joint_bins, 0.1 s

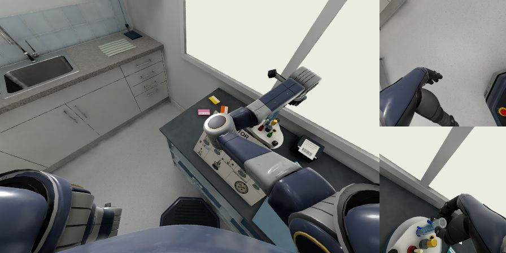R joints -22 68 71 87 -60 -69 -8, 558 -416 1110, 2 -1 -100, 65 -76 2, 15, tips 15 31 124, 24 59 125, 7 62 125, -10 42 56, -22 42 51. L joints 96 17 0 23 -6 -35 -33, 29 468 594, -38 -44 -81, -38 -72 57, 96, tips 15 12 123, 21 -106 124, 4 -106 125, -13 -107 122, -28 -104 102. Torso joints 720. Base. Camera 105 4 1570, 57 2 -82, 4 -100 0

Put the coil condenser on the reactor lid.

128 127 129 128 129 129 128 0 128 128 128 128 128 128 128 128 128 128 128 128 128 128 128 128 128 128 128 128 128 128 255 128 128 128 128 128 128 128 128 128 128 128 128 128 128 128 128 128 128 128
